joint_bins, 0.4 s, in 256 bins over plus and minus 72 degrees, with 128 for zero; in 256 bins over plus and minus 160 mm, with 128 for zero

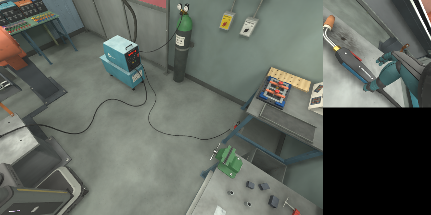R joints -21 69 -34 61 29 23 12, 687 11 98, -1 -1 -100, 95 -31 0, 70, tips 12 -2 104, 18 80 106, 4 81 106. Torso joints 491. Base. Camera -1016 -712 1325, 36 -44 -83, -79 -61 -2

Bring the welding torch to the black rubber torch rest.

132 138 126 113 128 132 133 221 128 128 128 128 128 128 128 128 128 128 128 128 128
